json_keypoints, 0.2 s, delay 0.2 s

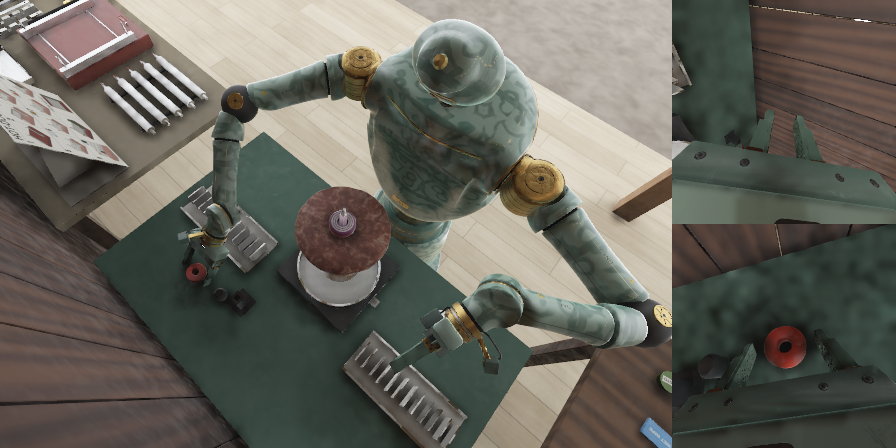R 712 -302 18, 70 0 -71, -1 -100 -1, 82. L 564 256 326, 87 -26 -42, 40 -11 91, 28. Base. Camera 692 189 1018, -33 -27 -90, -68 74 3
{"right": {"points": [627.0, -301.5, 103.4, 712.2, -250.6, 18.7, 711.0, -352.8, 17.8]}, "left": {"points": [459.3, 287.9, 376.1, 573.4, 253.6, 348.1, 554.2, 258.9, 304.5]}, "base": [0.0, 0.0, 0.000]}

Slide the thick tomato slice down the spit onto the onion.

{"right": {"points": [627.6, -300.5, 102.8, 712.7, -268.4, 17.8, 712.0, -334.7, 17.9]}, "left": {"points": [459.2, 288.0, 376.3, 573.2, 253.5, 348.2, 554.0, 259.0, 304.6]}, "base": [0.2, 0.0, 0.000]}
